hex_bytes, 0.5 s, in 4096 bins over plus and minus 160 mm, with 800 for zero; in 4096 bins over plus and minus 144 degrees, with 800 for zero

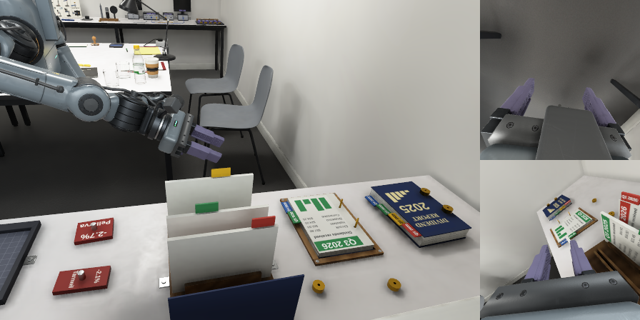R -38 339 610, 90 42 8, -7 32 -94, 39. L -254 676 1215, 0 100 0, 35 0 -94, 94. Base. Camera 1310, 3 52 86, 100 -5 0

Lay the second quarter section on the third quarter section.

566AA947A8347346C196D800800800800800800000800800800
